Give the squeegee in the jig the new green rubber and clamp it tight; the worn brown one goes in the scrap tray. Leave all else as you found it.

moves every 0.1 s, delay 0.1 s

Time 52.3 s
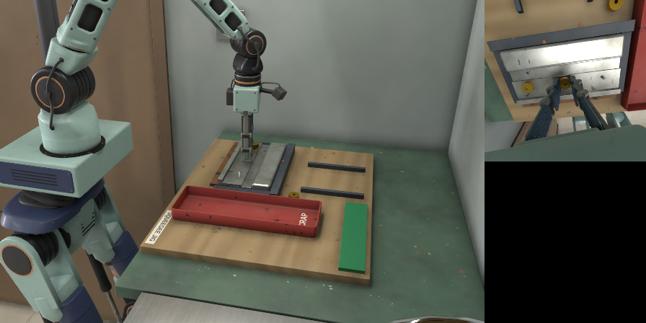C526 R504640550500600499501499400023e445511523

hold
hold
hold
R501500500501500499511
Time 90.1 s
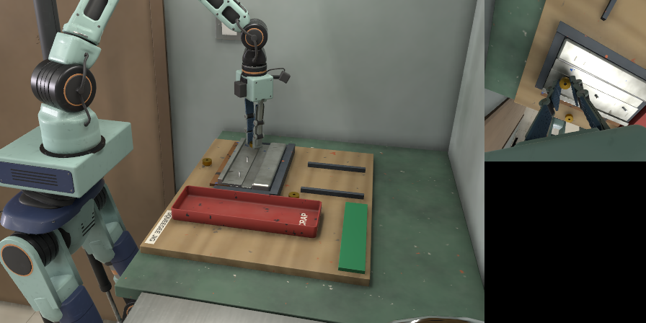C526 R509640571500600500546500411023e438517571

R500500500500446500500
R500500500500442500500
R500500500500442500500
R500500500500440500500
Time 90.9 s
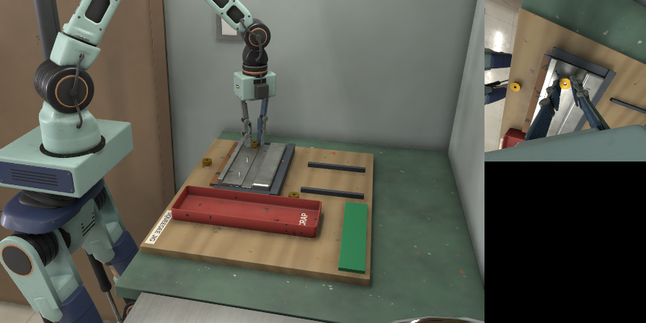C526 R509640571500600500587500549023e442514558

R499500500500440500500
R499500500500441500500
R499500500500440500500
R499500500500440500500
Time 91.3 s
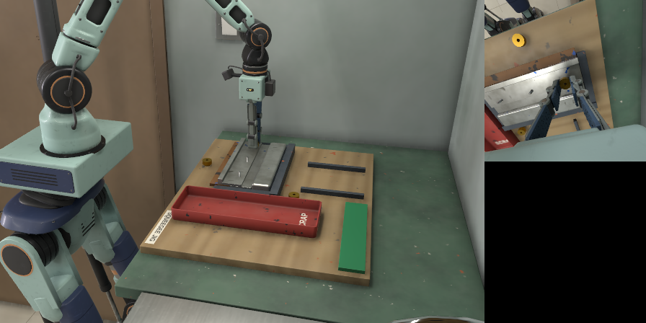C526 R509640571500600500517500599023e445513552

R499500499500441500500
R499500499500440500500e504501489
R499500499500441500500
R499500499500441500500
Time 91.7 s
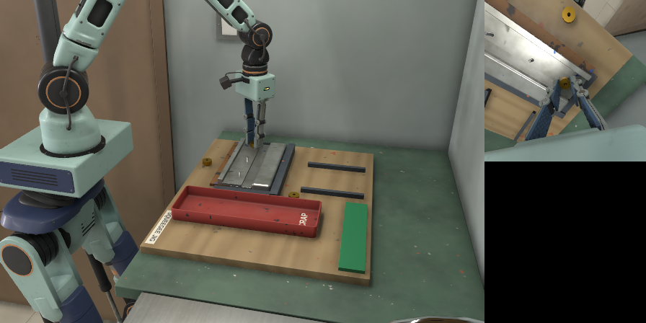C526 R509640571500600500432500574023e447513546

R500500499500441500500
R500500499500440500490
R500500499500440500500
R500500499500442500500
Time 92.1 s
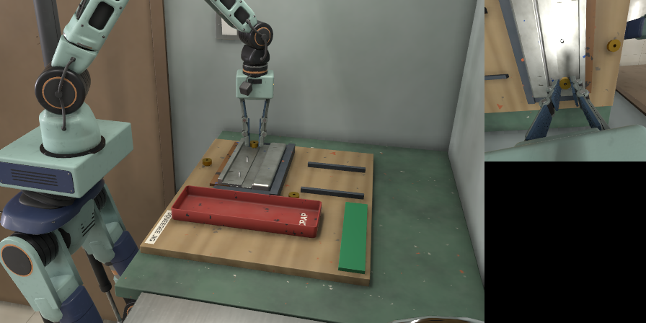C526 R509640571500600500400500493023e449514540

R500500499501441500500
R500500499501440500500
R500500499500440499500
R500500499500441499500e505503487
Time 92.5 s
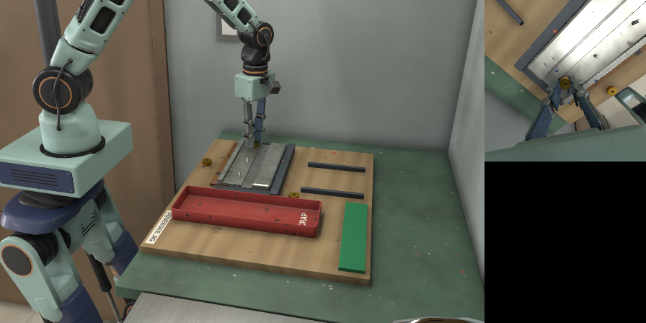C526 R509640571500600500443500418023e452516533

R500500499501441500500
R500500500501441500500
R501500500501454500500
R501500500501478500500
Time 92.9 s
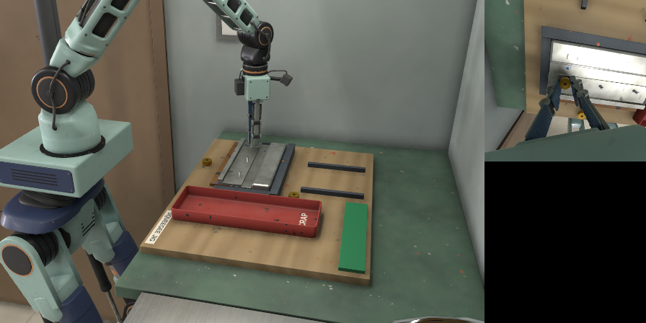C526 R509640571500600499528499404023e455518526

hold
R500500500
hold
R500500500500501500511
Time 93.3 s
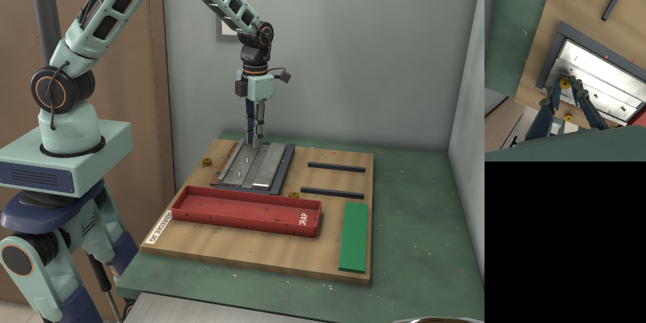C526 R509640571500600499547499412023e456519524

hold
hold
R500500500501500500500
hold
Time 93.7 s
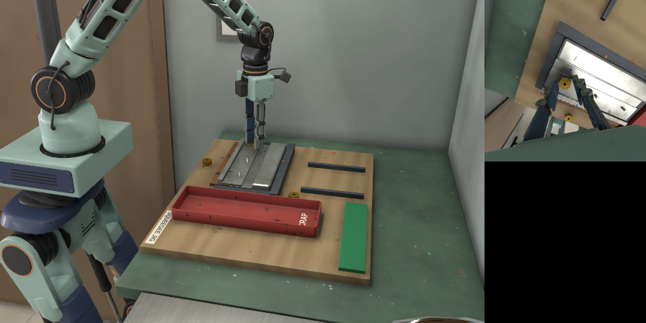C526 R509640571500600499546499411034e455519525

hold
R500500500500513500500
R500500500500537500500
R500500500500554500500
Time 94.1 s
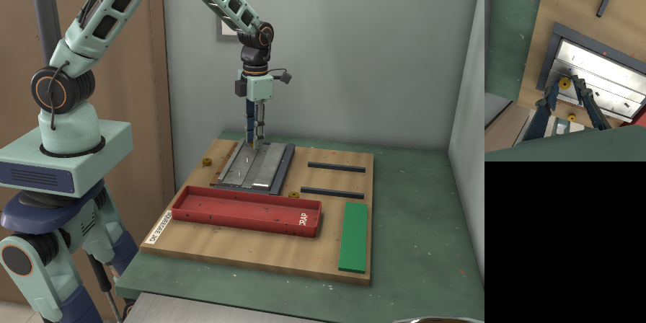C526 R509640571500600500532500405034e455518525

R500500500500559501500
R500500500500560501500
R500500500499560500500
R500500500499559500500
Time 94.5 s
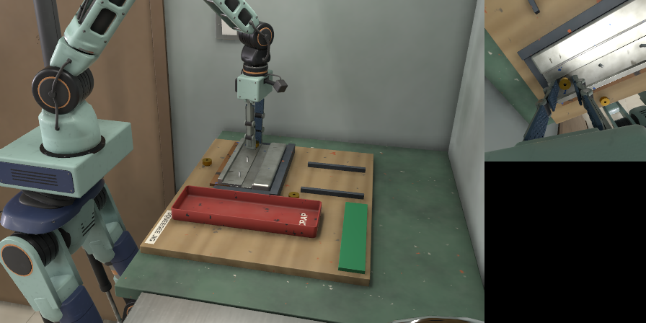C526 R509640571500600500447500415034e452516532

R500500500500559500500
R500500500500559501500
R500500500500560501500
R500500500500559500500
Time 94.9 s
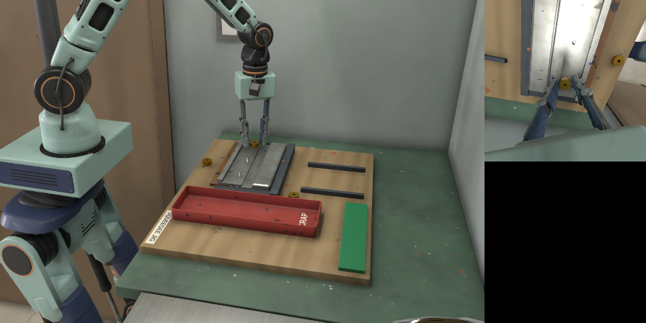C526 R509640571500600500401500489034e449514538

R500500500500558500500
R500500500500559501500
R500500500500559501500
R500500500499560500500
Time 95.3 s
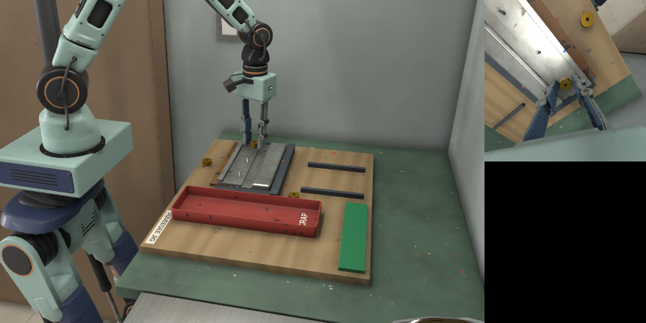C526 R509640571500600500429500570034e447513544

R500500500499560500500
R500500501500559500500
R500500500500559500500e494501516
R500500500500559500500
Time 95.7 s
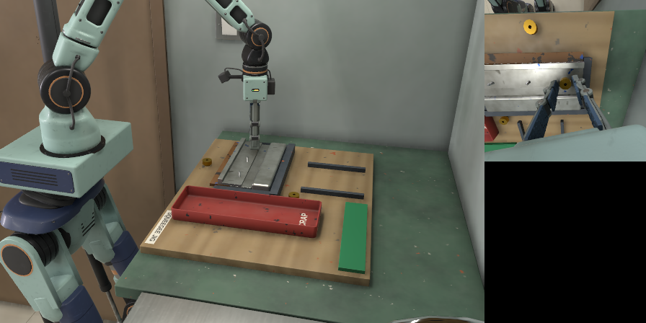C526 R509640571500600500511500599034e445513550

R500500501500559500500
R500500500500559500500
R500500500500559500500
R499500499500559501500
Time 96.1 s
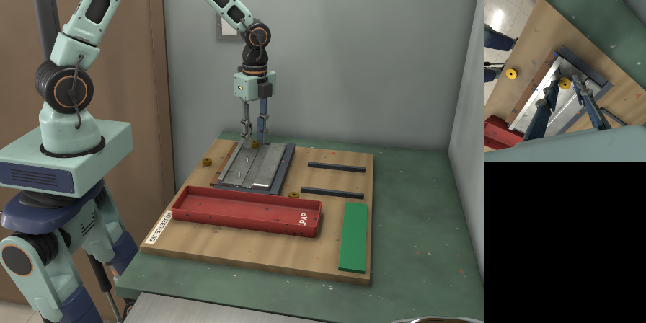C526 R509640571500600500585500553034e443514557

R499500500500559500500
R500500500500560500500
R500500500500559500500
R501500500500560500500
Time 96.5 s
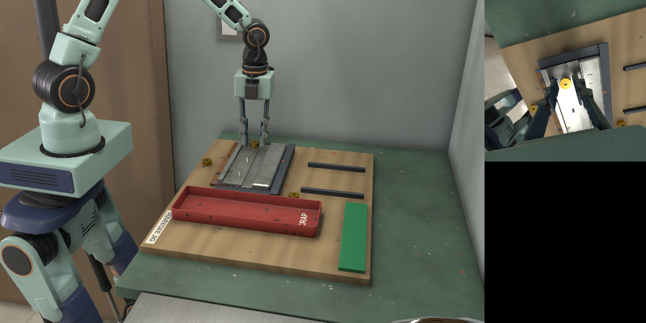C526 R509640571500600500594500466034e440515563

R500500500500559500500e494506520
R500500500500559500500
R500501500500559500500e493510524
R500501500500545500500e493511524
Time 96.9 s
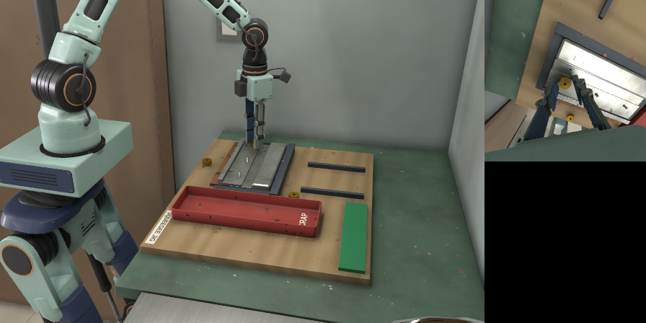C526 R509640571500600500533500406034e438517571

R500500500500522500500
hold
R500500500500500500500
hold
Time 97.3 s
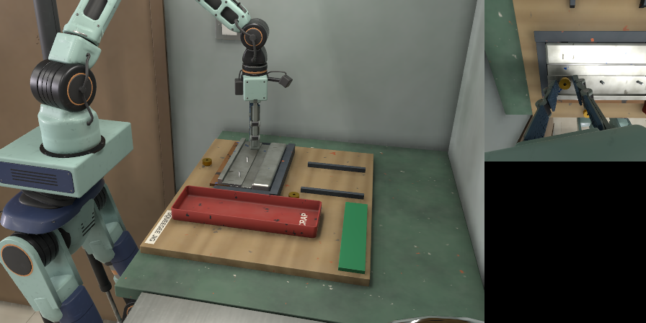C526 R509640571500600500503500400034e436520577

hold
hold
R500500499500500500481
hold
R500500500
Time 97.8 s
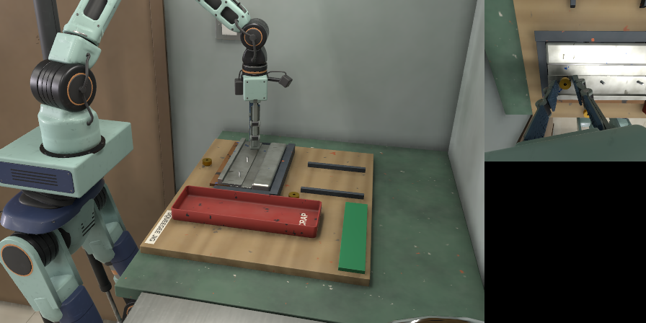C526 R509640571500600500503500400034e436520577

hold
hold
hold
R500500500500496500500
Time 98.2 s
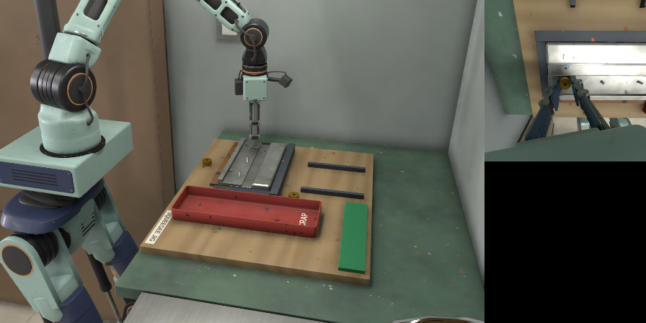C526 R509640571500600500503500400025e436520577

R500500500500475500500
R500500500500453500500
R500500500500443500500
R500500500500441500500
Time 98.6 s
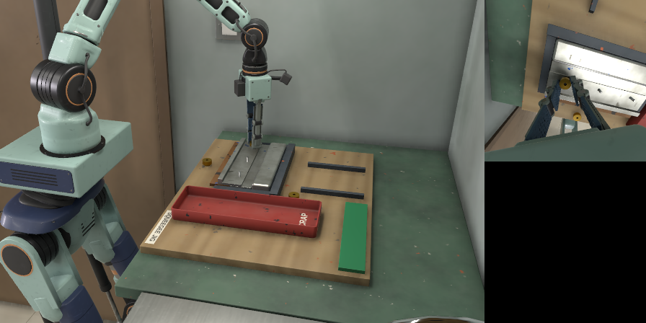C526 R509640571500600500538500408025e437518574

R500500500500441500500
R500500500500440499500
R500500500500441499500
R500500500500440499500
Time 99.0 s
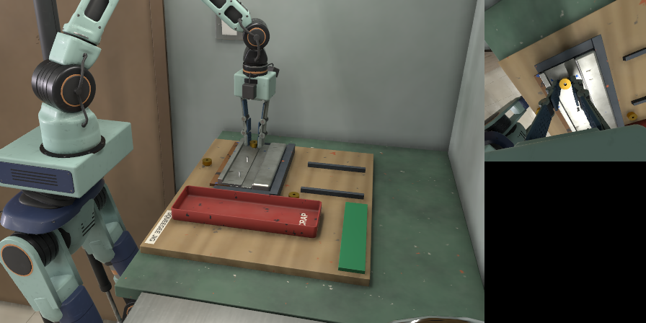C526 R509640571500600500596500472025e440516566

R499500500500441500500
R499500500500441500500
R499500500500440500500e503498488
R499500500500441500500
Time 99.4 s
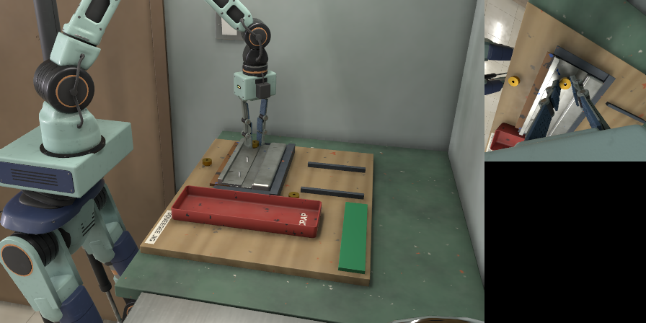C526 R509640571500600499581500559025e442514559

R499500500501441500500
R499500500501441500500
R499500500500440500500
R500500500500440500500
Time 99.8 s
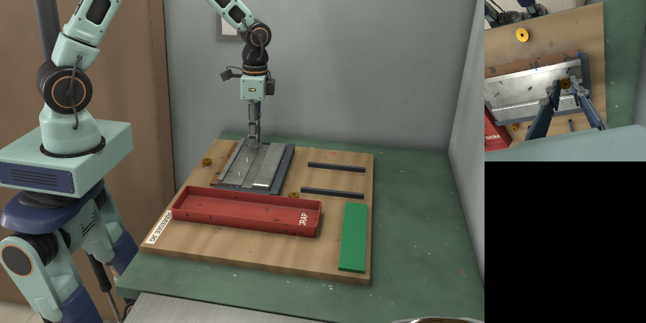C526 R509640571500600500506500600025e444513553

R500500499500440500500
R500500499500440500500
R500499499500441500500
R500499499500440500500
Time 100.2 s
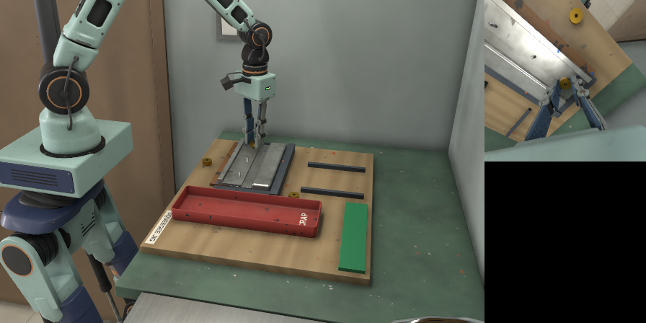C526 R509640571500600500425500566025e446513547

R500499499500442500500
R500500499500441500500e504501489
R500499499500440500500
R500499499500440500500
